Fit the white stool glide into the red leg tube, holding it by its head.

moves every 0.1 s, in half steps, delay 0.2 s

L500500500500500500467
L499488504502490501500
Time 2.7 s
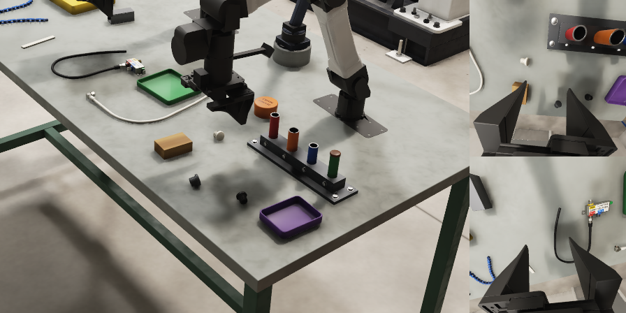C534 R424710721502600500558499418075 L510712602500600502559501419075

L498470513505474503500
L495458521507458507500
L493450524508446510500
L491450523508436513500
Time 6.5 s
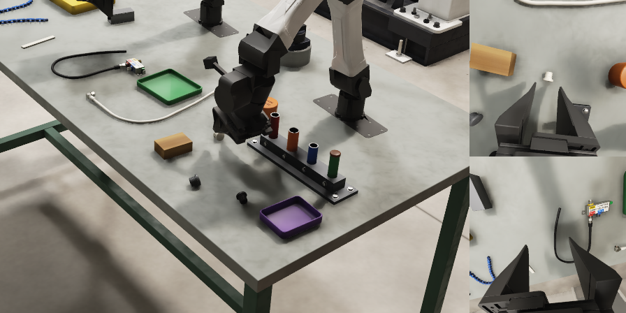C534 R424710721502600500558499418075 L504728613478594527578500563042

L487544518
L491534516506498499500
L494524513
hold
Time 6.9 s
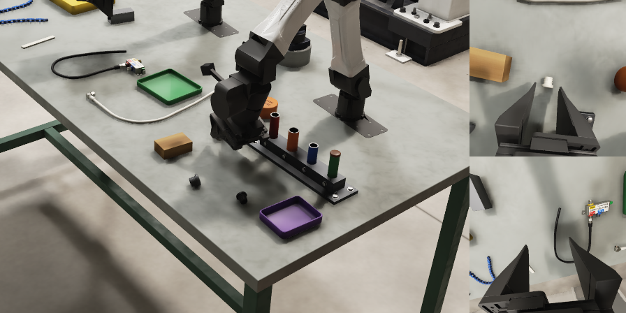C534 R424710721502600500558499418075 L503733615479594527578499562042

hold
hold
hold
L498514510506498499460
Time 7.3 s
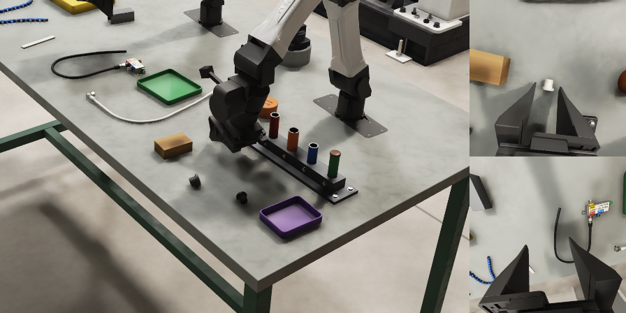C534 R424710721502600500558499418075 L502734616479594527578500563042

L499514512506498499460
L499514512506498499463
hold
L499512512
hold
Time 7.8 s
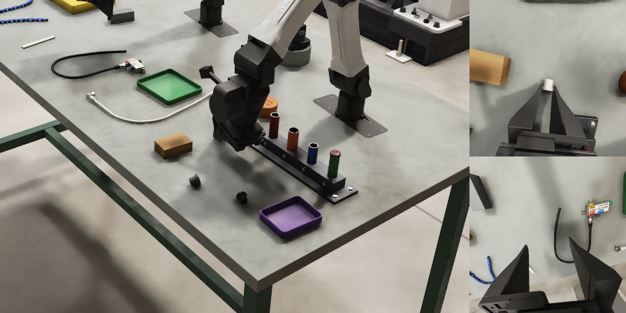C534 R424710721502600500558499418075 L502734615478594527578500563021

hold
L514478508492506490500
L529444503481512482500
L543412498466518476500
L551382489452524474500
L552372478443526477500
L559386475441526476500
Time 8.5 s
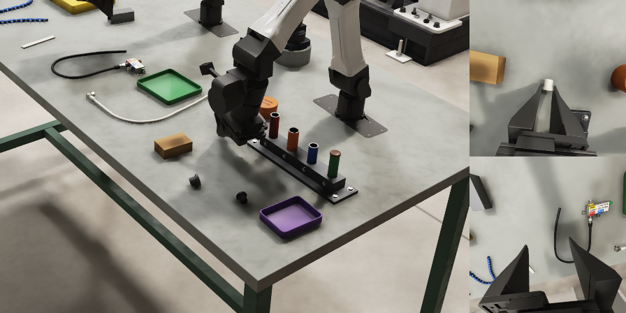C534 R424710721502600500558499418075 L505730616486596522580498560021

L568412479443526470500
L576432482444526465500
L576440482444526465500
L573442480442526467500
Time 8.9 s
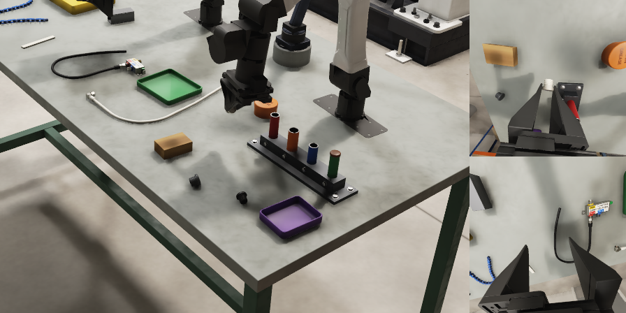C534 R424710721502600500558499418075 L509715614493600498586507550021

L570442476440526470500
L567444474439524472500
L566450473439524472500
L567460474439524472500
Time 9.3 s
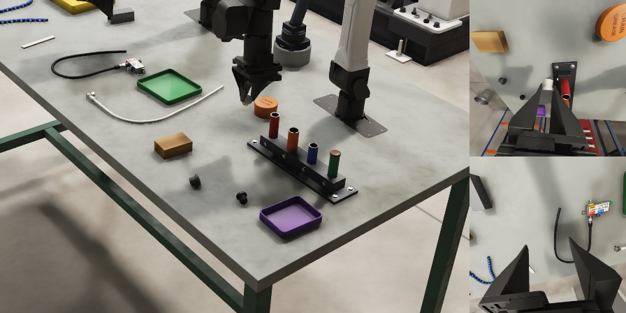C534 R424710721502600500558499418075 L517709613504597475592506539021

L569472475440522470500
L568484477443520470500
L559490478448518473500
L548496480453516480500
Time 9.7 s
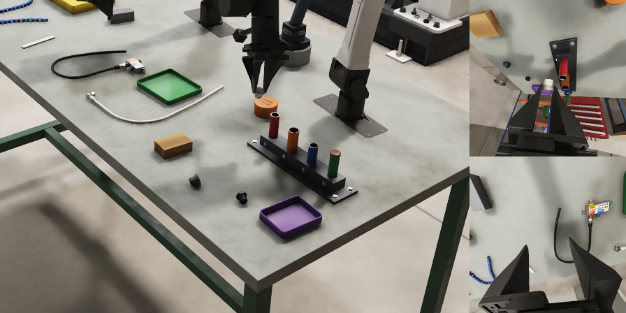C534 R424710721502600500558499418075 L524703611508587451596506527021

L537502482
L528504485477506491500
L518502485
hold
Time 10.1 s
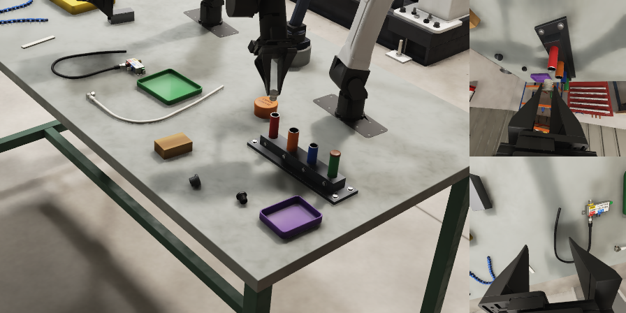C534 R424710721502600500558499418075 L531704610512576436598500519021

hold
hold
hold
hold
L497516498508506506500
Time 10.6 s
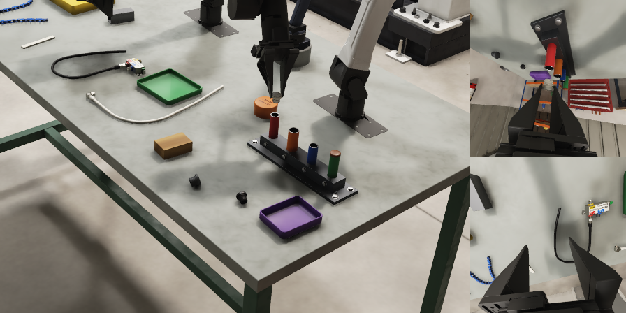C534 R424710721502600500558499418075 L532704609513574434598499519021

L492530501520508509500
L493536503522506510500
L495534504519504508500
L494524505
hold
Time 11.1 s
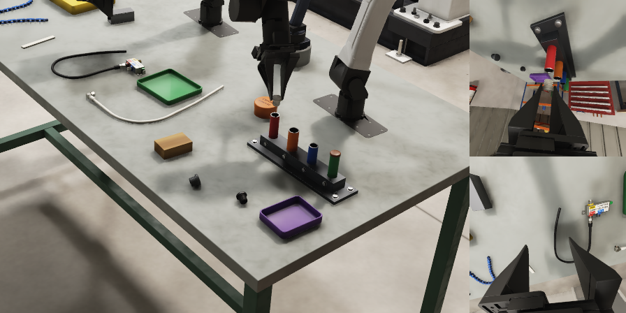C534 R424710721502600500558499418075 L532706608513576437598500519021

hold
hold
hold
hold
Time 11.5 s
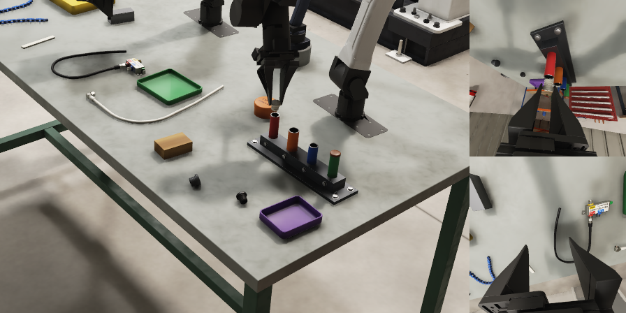C534 R424710721502600500558499418075 L532709609511579440598500518021

hold
L500512500493498500500
L501520496485496497500
L505528496487498494500
L510530492491500491500
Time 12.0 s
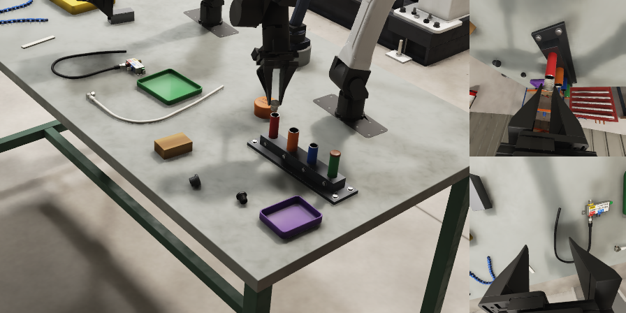C534 R424710721502600500558499418075 L531709609510579440598501517021

L510530492500500493500
L508532496507500493500
L512534501510502492500
L512536504513502492500
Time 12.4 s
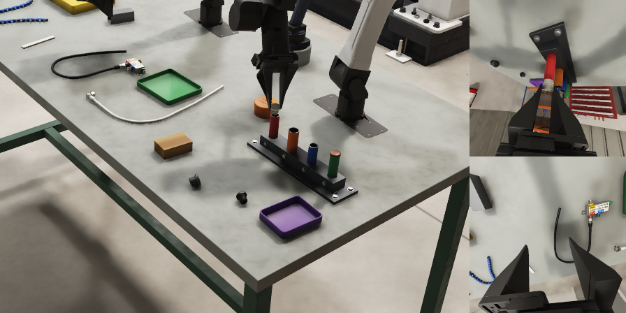C534 R424710721502600500558499418075 L532711608511577437598500518021

L511536508
hold
hold
L519534515496498488500
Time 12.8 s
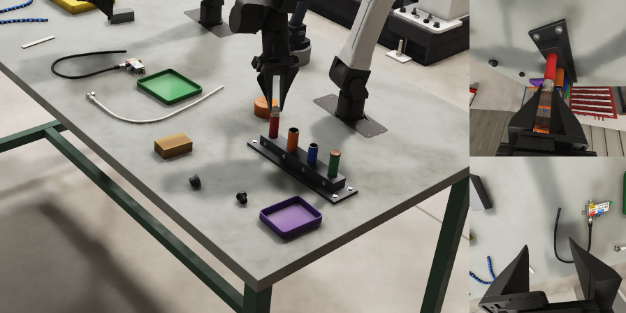C534 R424710721502600500558499418075 L532712607512577437598500518021

L523536519483496483500
L524548529470498479500
L525560537470502477500
L523568543486514478500
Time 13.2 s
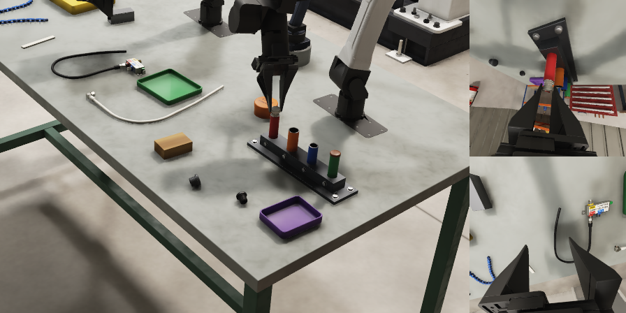C534 R424710721502600500558499418075 L532712608512573433599500517021

L524574549508526481500
L527578553533536484500
L529584559551546482500
L534584563566552475500
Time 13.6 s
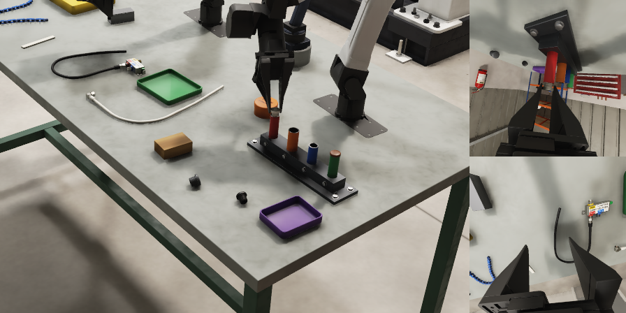C534 R424710721502600500558499418075 L532713608511557419599499512021

L538584571578554469500
L545582578588554464500
L555580585592554459500
L565580592597552456500
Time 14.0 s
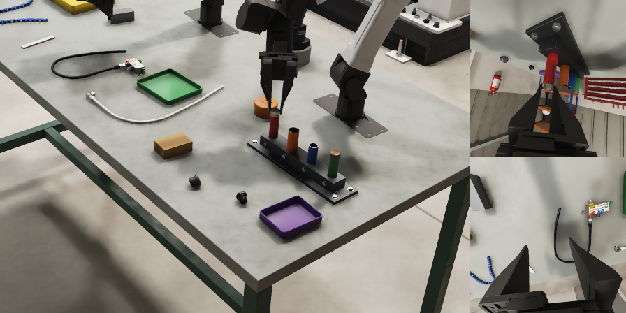C534 R424710721502600500558499418075 L532714608499564423600500499021

L574580596602550449500
L579576599603548447500
L582574599607548445500
L580572595607544445500
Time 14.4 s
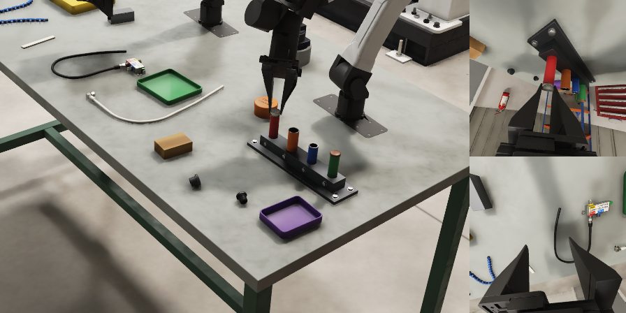C534 R424710721502600500558499418075 L532714608492578438599500486021

L577572588604538446500
L573576578591528447500
L571580569574514449500
L578586569553496452500
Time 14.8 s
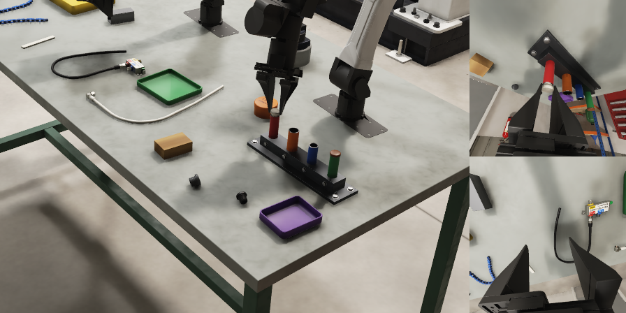C534 R424710721502600500558499418075 L532715609491592462597499474021

L583590573537480455500
L589592579525464454500
L592594584522448452500
L596592586524436448500
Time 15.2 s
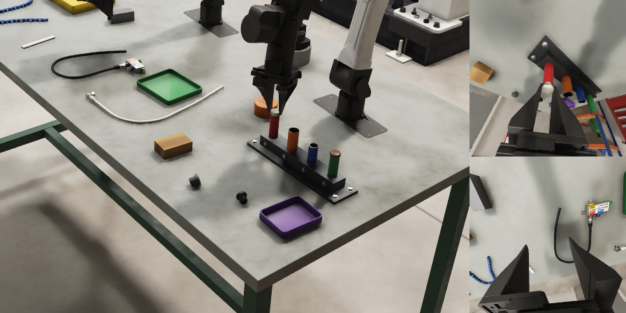C534 R424710721502600500558499418075 L533715609494595471596497473021

L593590587528430446500
L584584583530428450500
L574578576532428454500
L566576573533424457500
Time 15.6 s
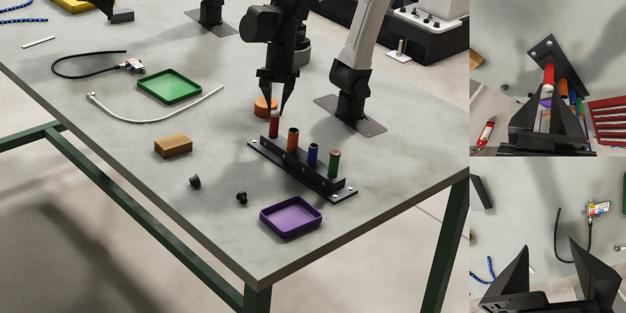C534 R424710721502600500558499418075 L533716609501593464600497496021

L558572567531424463500
L545560554525432471500
L531544539517444480500
L516518519507458490500
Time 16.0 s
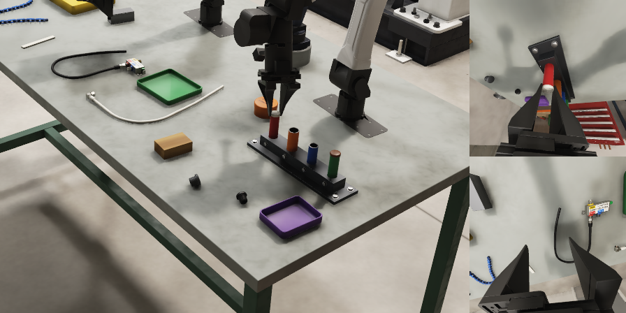C534 R424710721502600500558499418075 L533716609512593465597496522021

L503494502498472499500
L496480492492480504500
L491472484488486506500
L489470485487490508500
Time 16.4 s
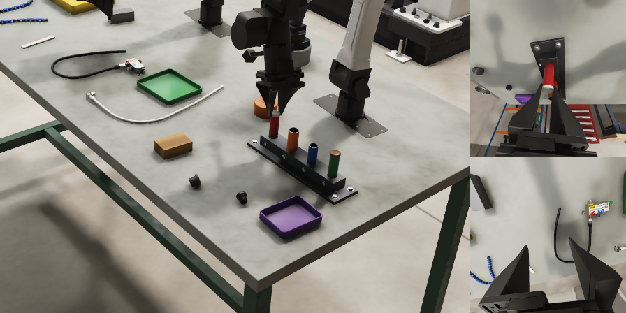C534 R424710721502600500558499418075 L532715608516592465593498537021

L489470485
hold
hold
L490470486488492506523
hold
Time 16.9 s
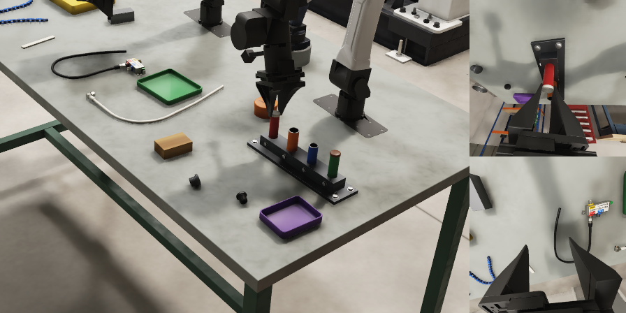C534 R424710721502600500558499418075 L532715608516592464592499539021

L490472486
L494478491492496504500
L503470502496498502500
L513446516498502499500
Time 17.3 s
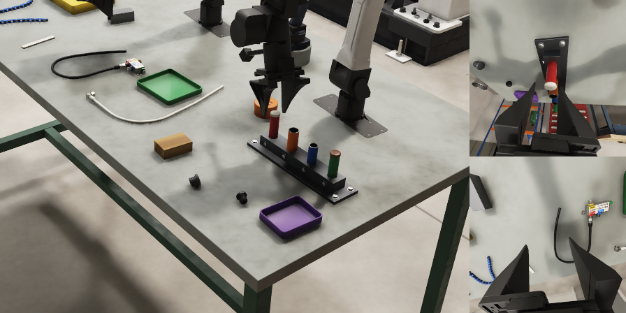C534 R424710721502600500558499418075 L531713607516591462591501541044

L516420526
L510398527495502504500
L506394523494502508500
L501408516493500510500
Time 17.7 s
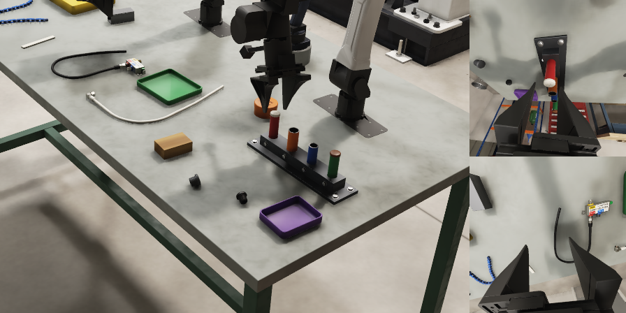C534 R424710721502600500558499418075 L532710608516591463591501540044

L500434510493500507500
L503460507
hold
hold
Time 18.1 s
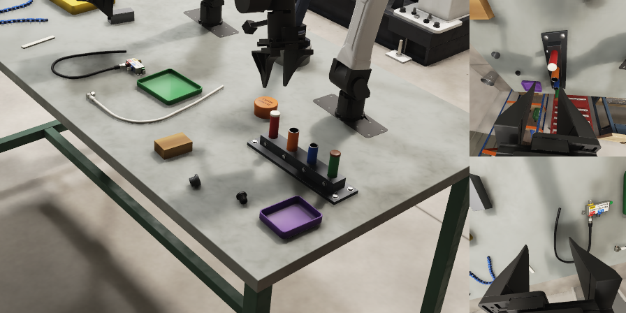C534 R424710721502600500558499418075 L530697610510591460592507539044

L503484500496498502500
hold
hold
hold
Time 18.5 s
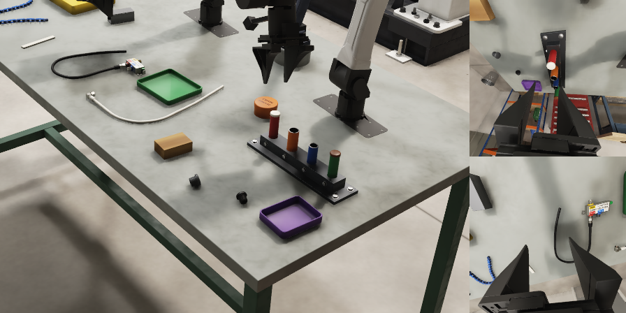C534 R424710721502600500558499418075 L531697611511591460592506538044

hold
hold
hold
hold
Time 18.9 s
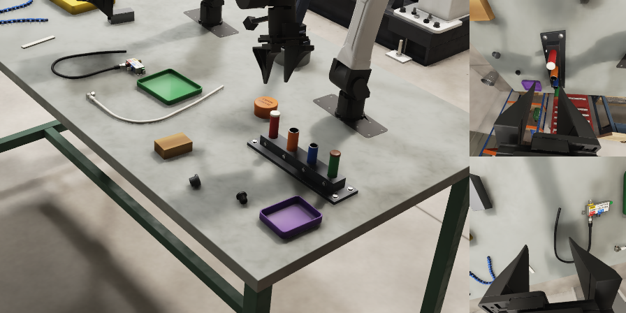C534 R424710721502600500558499418075 L531697611511591460592506538044

hold
hold
hold
hold
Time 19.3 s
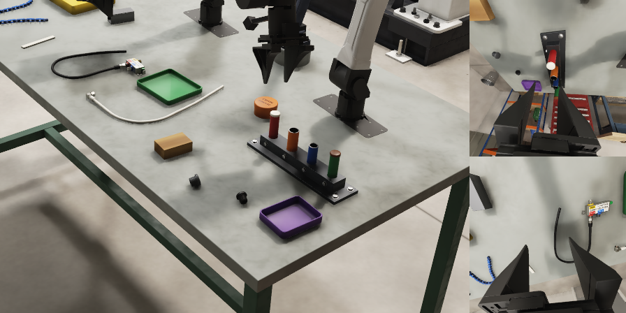C534 R424710721502600500558499418075 L531697611511591460592506538044

done
